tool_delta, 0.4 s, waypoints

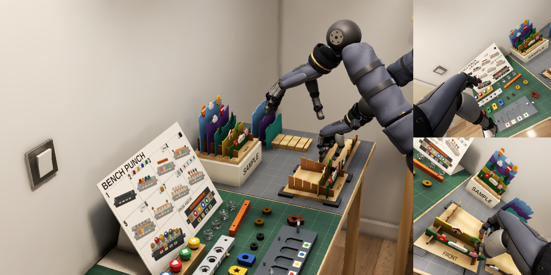R 369 821 1559, -5 100 3, -88 -5 46, 9, tips 15 30 124, 15 64 125, 7 43 68, -10 41 61, -22 40 55. L 194 498 1178, 0 100 0, 89 0 -45, 96, tips 15 12 123, 21 -106 124, 4 -106 125, -13 -107 122, -28 -104 102. Base. Camera 929, -2 43 90, 100 4 0

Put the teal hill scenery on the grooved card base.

R500500493500500500501t500499500i500500500m500500506r500500505l500500504 L500500500 B500500500
